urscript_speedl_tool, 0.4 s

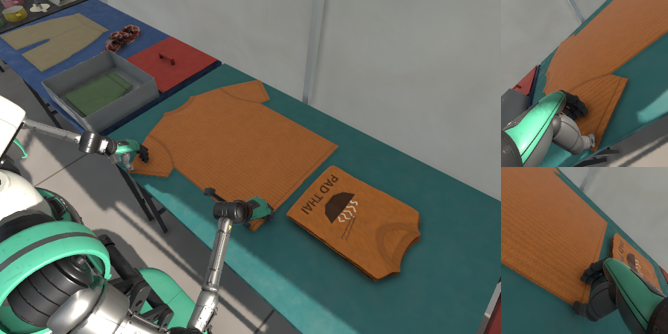R -29 886 506, 1 100 -1, 68 0 74, 41, tips 15 19 124, 21 74 126, 4 75 125, -12 76 122, -28 77 109. L -473 886 759, 0 100 0, -67 0 -74, 41, tips 15 -19 124, 21 -75 125, 4 -75 125, -12 -76 122, -27 -78 109. Base. Camera 902, -4 77 63, 100 5 0

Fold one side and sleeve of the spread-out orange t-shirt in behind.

speedl(in_tool([-0.002, -0.002, 0.007, 0.00, 0.00, 0.00]), a=5) # right
rq_move(144) # right
set_thumb([0.000, 0.000, 0.000]) # right
set_index([0.000, 0.000, 0.000]) # right
set_middle([0.000, 0.000, 0.000]) # right
set_ring([0.000, 0.000, 0.000]) # right
set_little([0.000, 0.000, 0.000]) # right
speedl(in_tool([-0.001, 0.000, 0.009, -0.01, -0.01, 0.00]), a=5) # left
rq_move(144) # left
set_thumb([0.000, 0.000, 0.000]) # left
set_index([0.000, 0.000, 0.000]) # left
set_middle([0.000, 0.000, 0.000]) # left
set_ring([0.000, 0.000, 0.000]) # left
set_little([0.000, 0.000, 0.000]) # left
set_base([0.000, 0.000, 0.000])
